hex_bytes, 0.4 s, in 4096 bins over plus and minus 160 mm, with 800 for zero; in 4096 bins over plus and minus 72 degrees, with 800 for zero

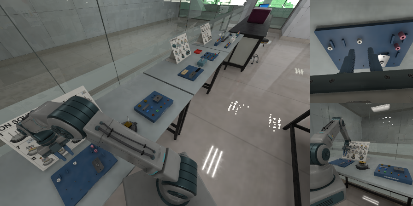R -456 614 219, 29 93 -22, 62 0 78, 26. Base. Camera 698, 0 71 70, 100 0 0

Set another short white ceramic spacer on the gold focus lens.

80E7E688F7FF7F3800C2D800800800
